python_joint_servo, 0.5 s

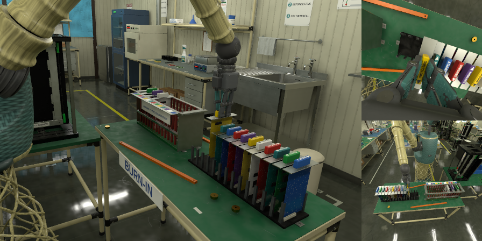R joints 147 26 -4 101 -28 -45 13, 722 -456 246, 0 -1 -100, -18 -98 0, 12. Torso joints 670. Base. Camera -84 -1080 538, 65 69 -32, 73 -68 4
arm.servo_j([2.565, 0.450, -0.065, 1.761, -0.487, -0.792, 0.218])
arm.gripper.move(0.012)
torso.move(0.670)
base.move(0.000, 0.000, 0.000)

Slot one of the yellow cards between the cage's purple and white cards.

arm.servo_j([2.701, 0.406, -0.030, 1.710, -0.432, -0.989, 0.214])
arm.gripper.move(0.000)
torso.move(0.672)
